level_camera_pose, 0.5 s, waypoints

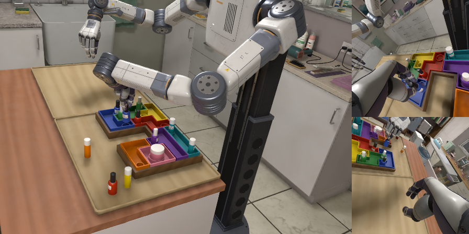R -299 517 1393, 0 100 0, -14 0 -99, 28, tips 15 25 124, 24 69 125, 6 69 125, -10 40 66, -21 39 60. L -111 575 1058, 3 100 9, -28 10 -96, 8, tips 15 -34 124, 24 -57 125, 7 -57 125, -10 -42 56, -22 -42 51. Base. Camera 715, 6 49 87, 99 -12 0
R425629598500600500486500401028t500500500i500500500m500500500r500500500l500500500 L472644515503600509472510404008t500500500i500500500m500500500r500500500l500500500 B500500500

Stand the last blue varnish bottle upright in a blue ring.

L472651522503599511473512405000t500491498i499504499m500505498r500499500
